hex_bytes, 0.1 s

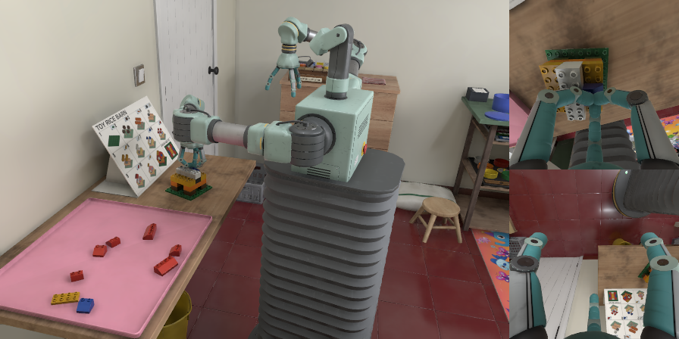R 145 445 1749, 0 100 0, -70 0 -71, 142, tips 0 -82 147, 71 41 147, -71 41 147. L -215 692 1488, -1 100 0, 9 0 100, 0, tips 0 6 133, 7 -4 131, -8 -3 134. Base. Camera 777, 1 42 91, 100 -3 0

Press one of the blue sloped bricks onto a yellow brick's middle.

800800800800800800000800800800800800800800800800800800800800800800FFF8008008008008008007F48027FD800800800
